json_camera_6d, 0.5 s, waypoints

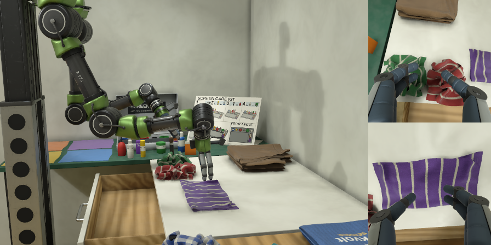R 79 189 1486, 10 98 18, 14 16 -98, 55, tips 0 -36 145, 12 35 146, -12 36 147. L -35 57 1819, 54 81 21, 14 16 -98, 45, tips 0 32 145, 12 -30 147, -12 -30 147. Base. Camera 1326, -2 -99 -17
{"right": {"position": [0.079, 0.189, 1.486], "rotation": [0.985, -0.127, 0.121, 0.141, 0.164, -0.976], "gripper": 0.055, "thumb": [0.000, -0.036, 0.145], "index": [0.012, 0.035, 0.146], "middle": [-0.012, 0.036, 0.147]}, "left": {"position": [-0.035, 0.057, 1.819], "rotation": [0.830, -0.558, 0.027, 0.139, 0.158, -0.978], "gripper": 0.045, "thumb": [0.000, 0.032, 0.145], "index": [0.012, -0.030, 0.147], "middle": [-0.012, -0.030, 0.147]}, "base": [0.000, 0.000, 0.000]}

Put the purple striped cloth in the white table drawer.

{"right": {"position": [0.079, 0.190, 1.484], "rotation": [0.984, -0.128, 0.120, 0.141, 0.167, -0.976], "gripper": 0.055, "thumb": [0.000, -0.037, 0.145], "index": [0.012, 0.036, 0.146], "middle": [-0.012, 0.036, 0.147]}, "left": {"position": [-0.035, 0.057, 1.816], "rotation": [0.829, -0.558, 0.026, 0.140, 0.162, -0.977], "gripper": 0.045, "thumb": [0.000, 0.032, 0.145], "index": [0.012, -0.031, 0.147], "middle": [-0.012, -0.030, 0.147]}, "base": [-0.001, -0.002, 0.000]}
